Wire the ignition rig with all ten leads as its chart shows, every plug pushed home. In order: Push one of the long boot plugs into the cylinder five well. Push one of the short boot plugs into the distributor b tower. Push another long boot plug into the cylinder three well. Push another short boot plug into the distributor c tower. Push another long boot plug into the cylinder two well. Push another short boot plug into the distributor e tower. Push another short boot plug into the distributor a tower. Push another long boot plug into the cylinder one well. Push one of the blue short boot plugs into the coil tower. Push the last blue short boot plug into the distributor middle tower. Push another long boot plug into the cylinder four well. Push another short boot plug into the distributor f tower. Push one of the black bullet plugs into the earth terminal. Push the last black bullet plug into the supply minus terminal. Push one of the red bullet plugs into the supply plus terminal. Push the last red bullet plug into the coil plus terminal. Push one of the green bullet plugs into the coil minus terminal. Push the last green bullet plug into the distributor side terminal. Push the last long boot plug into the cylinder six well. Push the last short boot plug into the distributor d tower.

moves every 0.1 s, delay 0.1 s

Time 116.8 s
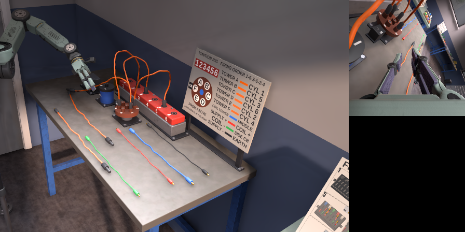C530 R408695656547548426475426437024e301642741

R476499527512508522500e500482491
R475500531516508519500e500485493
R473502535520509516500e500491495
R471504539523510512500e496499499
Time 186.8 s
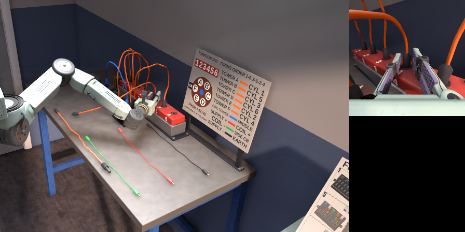C530 R488700646532499595595500468027e390660609

hold
hold
hold
hold
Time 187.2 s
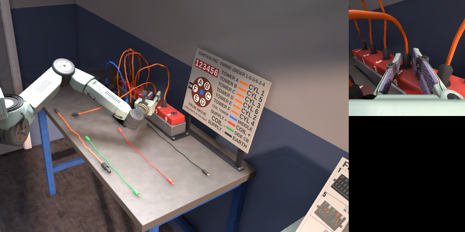C530 R488700646532499595595500468027e390660609

hold
hold
hold
hold
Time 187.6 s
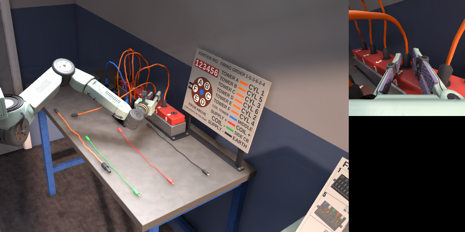C530 R488700646532499595595500468027e390660609

hold
hold
hold
hold
